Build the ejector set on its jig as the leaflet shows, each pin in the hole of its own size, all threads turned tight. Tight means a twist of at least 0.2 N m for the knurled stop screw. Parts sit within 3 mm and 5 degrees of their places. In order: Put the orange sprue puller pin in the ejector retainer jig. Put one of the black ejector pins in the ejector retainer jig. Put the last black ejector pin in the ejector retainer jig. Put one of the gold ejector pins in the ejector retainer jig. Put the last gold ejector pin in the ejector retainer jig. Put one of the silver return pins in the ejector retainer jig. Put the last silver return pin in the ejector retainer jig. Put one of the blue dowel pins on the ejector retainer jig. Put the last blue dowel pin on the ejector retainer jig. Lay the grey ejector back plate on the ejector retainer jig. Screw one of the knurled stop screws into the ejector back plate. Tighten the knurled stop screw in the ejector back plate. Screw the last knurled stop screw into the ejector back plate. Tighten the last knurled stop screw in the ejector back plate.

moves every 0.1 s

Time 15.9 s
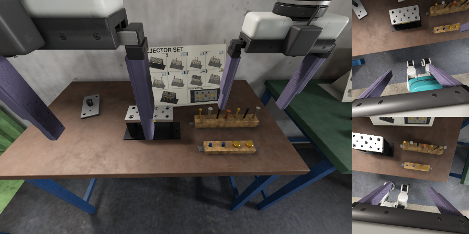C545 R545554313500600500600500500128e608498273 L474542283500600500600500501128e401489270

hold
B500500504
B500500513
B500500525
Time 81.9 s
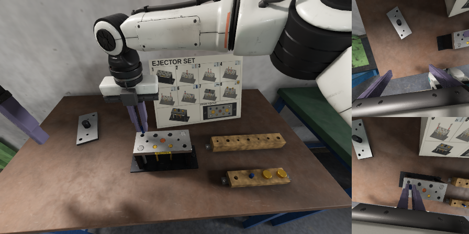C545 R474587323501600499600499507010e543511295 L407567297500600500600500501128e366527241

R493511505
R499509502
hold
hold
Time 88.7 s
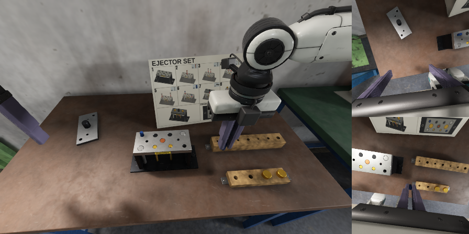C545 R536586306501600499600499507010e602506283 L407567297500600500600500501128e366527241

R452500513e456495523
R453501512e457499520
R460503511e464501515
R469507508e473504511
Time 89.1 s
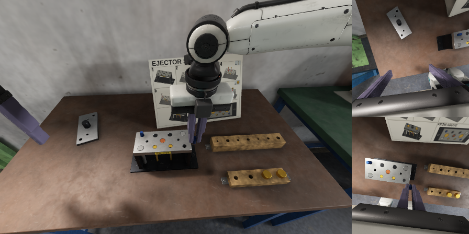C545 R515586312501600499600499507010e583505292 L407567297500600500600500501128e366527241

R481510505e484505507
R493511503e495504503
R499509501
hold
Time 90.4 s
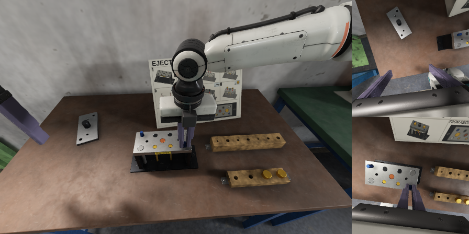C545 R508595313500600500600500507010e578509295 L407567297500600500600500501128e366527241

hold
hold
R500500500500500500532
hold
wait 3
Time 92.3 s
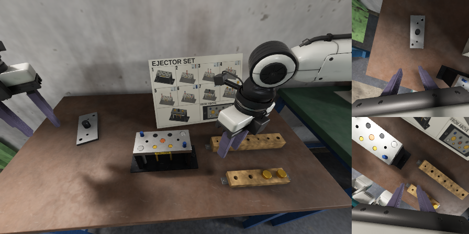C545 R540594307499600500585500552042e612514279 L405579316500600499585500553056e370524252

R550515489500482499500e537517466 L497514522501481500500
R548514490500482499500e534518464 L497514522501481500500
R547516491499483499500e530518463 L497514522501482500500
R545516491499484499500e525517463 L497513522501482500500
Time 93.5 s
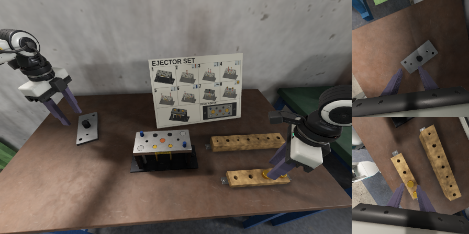C545 R578610300500600500552500585042e634529251 L401599347500600500510500599056e383527274

L498514522500482500500
L497514522500482500500
L497517520501483500500
L498519516501486501500
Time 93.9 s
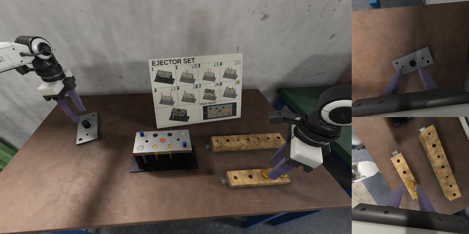C545 R578610300500600500552500585042e634529251 L400605356501600499483501598056e390530282

L499517509501492501500
L499513504
L499508501
hold
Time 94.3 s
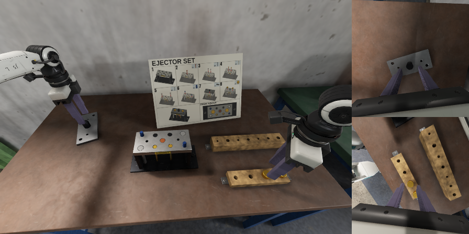C545 R578610300500600500552500585042e634529251 L399611359500600500476500597056e393533284

hold
hold
hold
L497507498
L495515497
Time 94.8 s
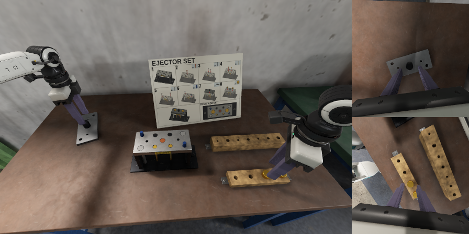C545 R578610300500600500552500585042e634529251 L399612359500600500476500597056e392534284

L496520498
L498520500
L500515500
L500509500
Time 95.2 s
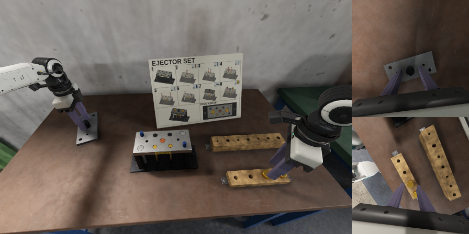C545 R578610300500600500552500585042e634529251 L398620358500600500476500597056e393538284

L500504500
hold
hold
L500500500500500500460
L500500500500500500460
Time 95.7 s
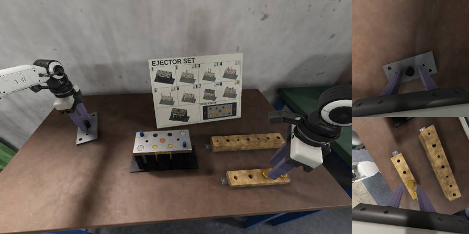C545 R578610300500600500552500585042e634529251 L398622358500600500476500597055e393538284

L500500500500500500460
L500500500500500500460
L500500500500500500473
Re500499500 Le501496501
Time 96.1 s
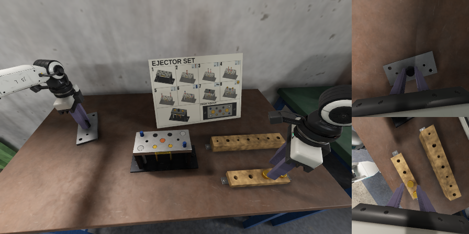C545 R578610300500600500553500585042e634529251 L398622358500600500476500597027e393538284

R500500500500499500500 L500498500
R500500500500494500500 L501487499500501500500
R500500500500488500500 L502473497500502500500
R500500499500484500500 L505461492501507500500
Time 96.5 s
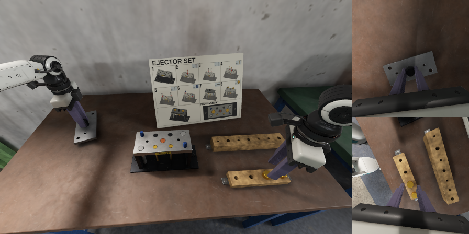C545 R578610299500600500544500590042e634529250 L398618356500600499477501597027e392535283

R501501499500482500500 L509455484501513500500
R501501499500481500500 L511461478500516500500
R500501499500481500500 L512468477500517499500
R500501499501481500500 L512471476500518499500
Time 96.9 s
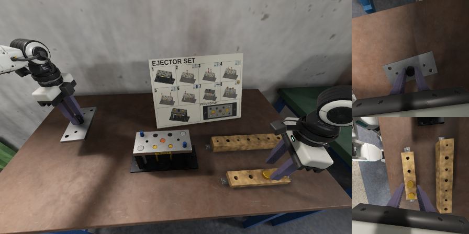C545 R578610299500600499513500599042e634529251 L403603347500600500504500600027e384528275

R501501499501481500500 L512470476500518500500
R501500499500481500500 L513471476500518500500
R501501500500481500500 L515472477500518499500
R500501500500481500500e500498501 L517473479500518499500
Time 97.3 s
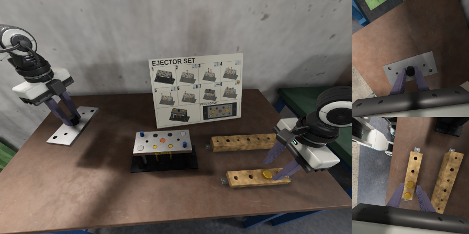C545 R578611300500600500484500599042e634530251 L409593336500600500532500595027e379525268

R500501499500482500500 L521474481500518500500
R501501499500482500500 L525477483500517500500
R501501499500481501500 L529480484500517500500
R501500500501481501500 L533481487500518500500
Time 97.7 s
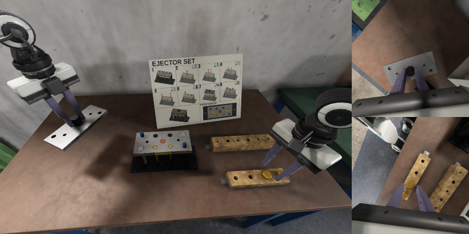C545 R578612299500600500456500590042e634530251 L420586329499600500556500583027e378523266

R500501500501481500500 L537483489500518500500
R500501499500481500500 L540486491500518499500e513490513
R501501499500481500500e499497501 L541488492500518500500e516489515
R501500500500482500500 L542488493500518500500e518490517
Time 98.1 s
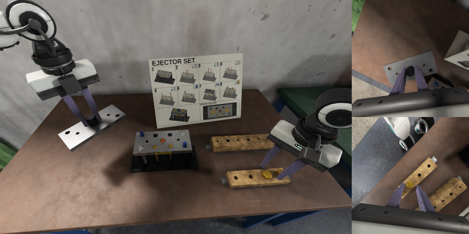C545 R578612299500600500432500573042e634529251 L437581326499600500577500564027e383518272

R500500499500482500500 L543490493500517500500e519492518
R500501499500481500500 L543493493500517500500e521492518
R500501499500481500500 L543494493500518500500e523492518
R501501499500481500500 L542494494500518499500e524494518
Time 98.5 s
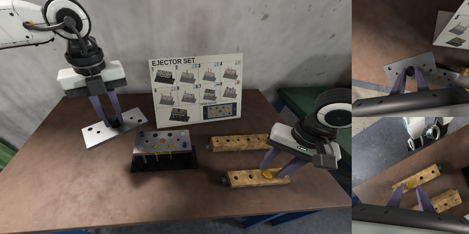C545 R578612299500600500414500551042e634529252 L456580323499600500592501540027e393515280

R501502499500483500500 L543495494500518499500e526495518
R500510500500488500500 L543495494500518500500e529495518
R500517500501494500500 L543495494500518500500e530496517
R500518499501498501500 L542495494500517500500e530496515
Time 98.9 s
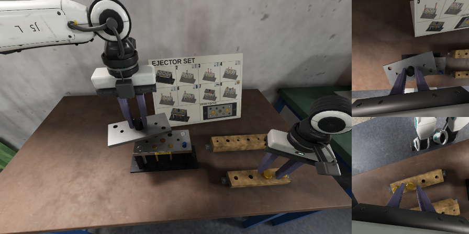C545 R578617299500600500407500536042e633530253 L475581320499600499599501513027e405514288

R500514499 L540496494501516500500e530497513
R501507499500500500500 L535498495501515499500e525499510
L527501496500512499500e521501508
L515503497500506500500e513502505
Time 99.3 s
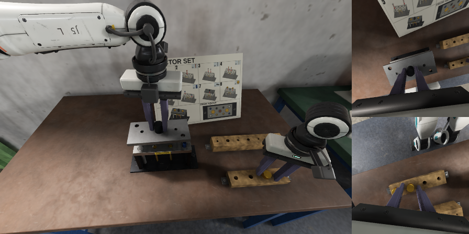C545 R578620299500600500407500536042e633531253 L489582318500600500600500492027e417514294

L507504498500502500500e507502503
L502501499e502500501
Le500499500
hold
hold
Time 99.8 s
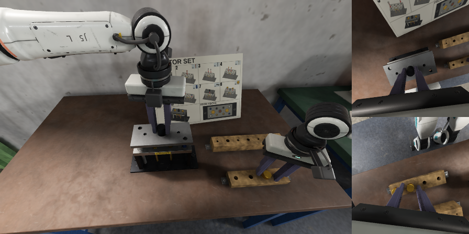C545 R578620299500600500407500536042e633531253 L490584318500600500600500492027e419516295

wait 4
L499494499
hold
L500495499
hold
hold
L501500499500501500500
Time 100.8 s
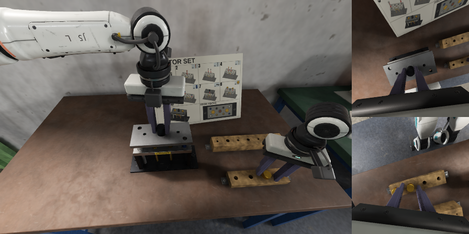C545 R578620299500600500407500536042e633531253 L490584318500600500600500492027e418516294

L502505499
L501507499
L501506500
L500505500
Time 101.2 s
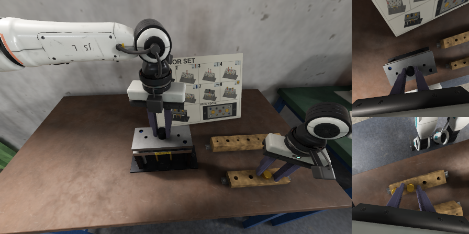C545 R578620299500600500407500536042e633531253 L490589318500600500600500491027e419518295

L500504499
L500501499
hold
hold
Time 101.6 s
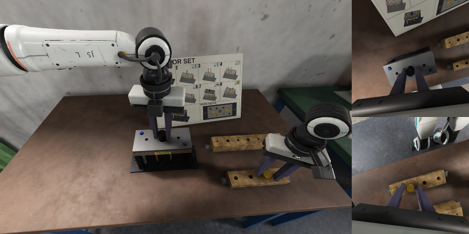C545 R578620299500600500407500536042e633531253 L490592318500600500600500491027e419519296

hold
R500500500500500500474 L501500499500500500523
Le501496499
hold
hold
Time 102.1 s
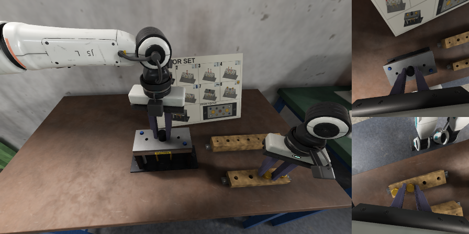C545 R578620300500600500407500536026e633531253 L490592319500600500600500491029e419518296

hold
hold
R500496500500499500500 L499497500
R500485500500496500500 L499486500
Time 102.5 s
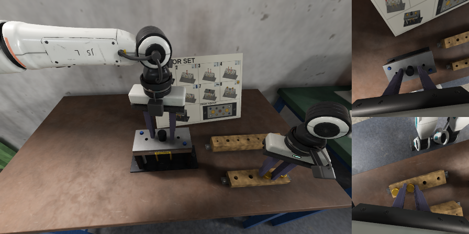C545 R578620300500600500407500536026e633531253 L490591318500600500600500491050e419518295

R497472501500491500500 L497475499
R487462503500487500500 L490472496
R477456505500484500500 L481475493
R471456508499483500500e485476524 L467482488
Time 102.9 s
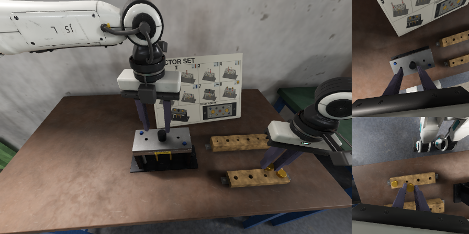C545 R573604301500600501402500518026e632526255 L486580317500600500600500491050e414513293

R466458509499483500500e481474528 L457488485
R462460510500483500500e477474529 L454491484
R460465511500482500500e473475530 L454492483
R456473512500482500500e468478532 L453491483
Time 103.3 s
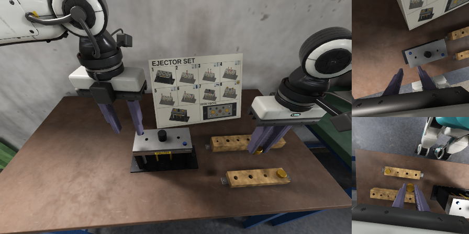C545 R559588305500600500400500495026e622515268 L469576311500600500600500491050e396513282

R451483513500482500500e463483534 L453492483
R448492514500482501500e459488534 L453492483
R447498514500483501500e458493532 L454492484
R447500515501484501500e456496529 L454491484
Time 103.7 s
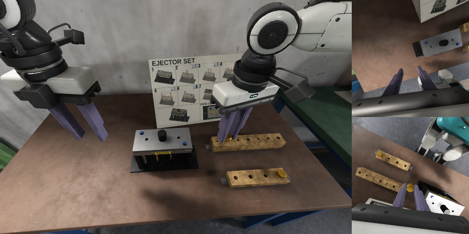C545 R534582311501600499407500464026e603509283 L446571303501600501600499491050e380516267

R447500515501483501500e454498526 L453491483
R448500514501483501500e453500522 L453492483
R452502513501485501500e455503518 L454492484
R460504512501488501500e463507514 L456492485
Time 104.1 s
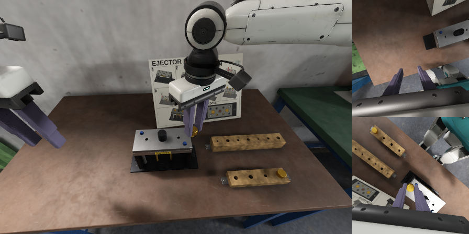C545 R511582317501600499419500442026e582509294 L425568295501600500600499491050e369523250

R471507509501491501500e473506509 L461493486
R485510505501495501500 L471495490
R495510502 L482496494
R500506501500500500500 L493498498
